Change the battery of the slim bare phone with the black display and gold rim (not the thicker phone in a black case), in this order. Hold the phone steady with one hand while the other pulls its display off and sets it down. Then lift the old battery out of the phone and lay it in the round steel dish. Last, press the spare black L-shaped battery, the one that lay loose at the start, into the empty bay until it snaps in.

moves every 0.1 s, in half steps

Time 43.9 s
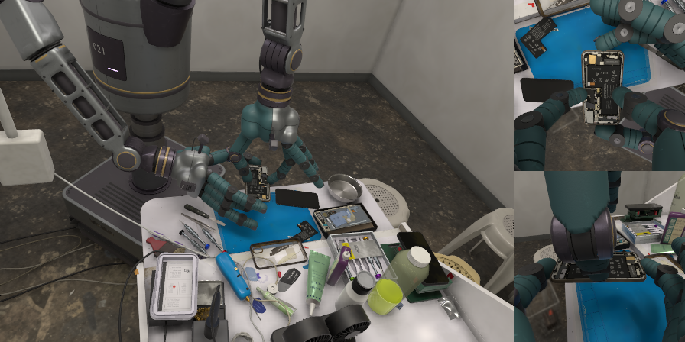C542 R525676428598517503503500400137t500414732i537624732m500579734r463625732e375575458 L530668428503599488400503496041t500537732i537339710m500468735r463340710e503473443

Li500510508r500510508
Li500510507r500510507
Li500510507r500511507
Li500511507r500511507
Rt500523500m500465497 Lt500491497i500511507m500512496r500511507
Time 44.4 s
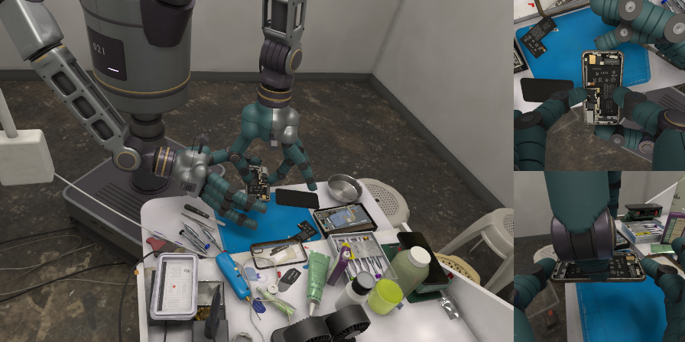C542 R525676428598517503503500400137t500414732i537624732m500579734r463625732e375575458 L530668428503599488400503496041t500536732i537356722m500468735r463357722e504473444

Rt500508500m500488500 Li500511506m500513496r500511506
Rt500499500m500501500 Lt500490497i500511506r500511506
Rt500499500m500501500 Li500510505r500511506
Rt500498500m500501500 Li500509504r500509505
Rt500498500m500501500 Li500507503
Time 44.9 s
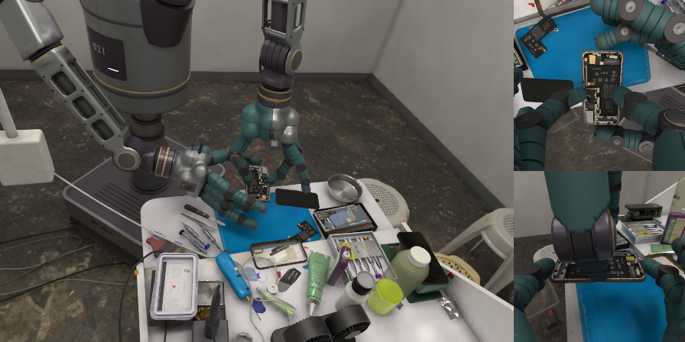C542 R525676428598517503503500400142t500412731i537624732m500582734r463625732e375575458 L530668428503599488400503496041t500536732i537372731m500467735r463373731e503473443

Rt500493501i500507497m500507500r500507497
Rt500486501i500522488m500515500r500522488
Ri500526484m500512500r500527484
Rt500494500i500525484m500506500r500526482
Ri500518487r500518486
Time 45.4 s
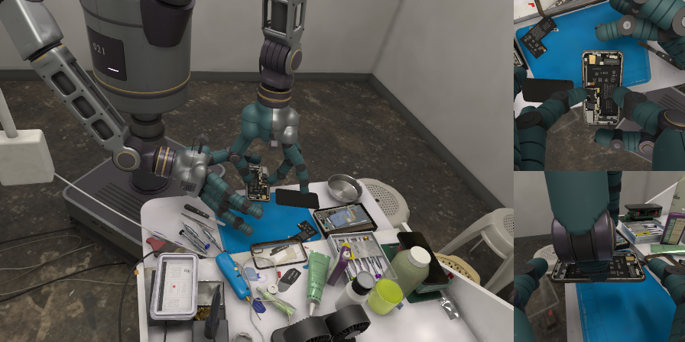C542 R525676428598517503503500400168t500398732i537650717m500595735r463651717e375575458 L530668428503599488400503496041t500536732i537376732m500467735r463375732e503473443

Rt500502500i500513490r500512490
Rt500503500r500507494
Rt500504499i500504496
Ri500502498
Rr500501499
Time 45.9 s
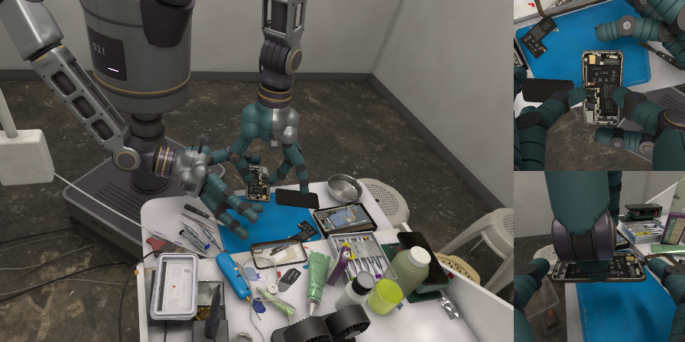C542 R525676428598517503503500400164t500403732i537663707m500595735r463663707e375575458 L530668428503599488400503496041t500536732i537376732m500467735r463375732e503473443

hold
hold
R494494503
R474490502496500501500
R453484500494502503500 L497496503
R439478500491502503500
